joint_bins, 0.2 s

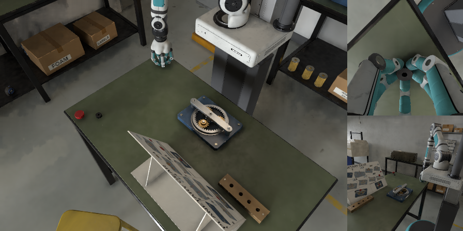R joints 51 36 139 -3 5 -136, 255 -245 874, -1 0 -100, 4 100 0, 20, tips 0 -17 146, 16 -5 146, 11 13 146, -12 16 146, -19 -5 146. Torso joints 795. Base. Camera 901 598 1839, -38 -45 -81, -74 67 -3

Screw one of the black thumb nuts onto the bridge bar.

128 115 134 142 133 101 34 128 128 128 128 128 128 128 128 128 128 128 128 128 128 128 128 128 128 128
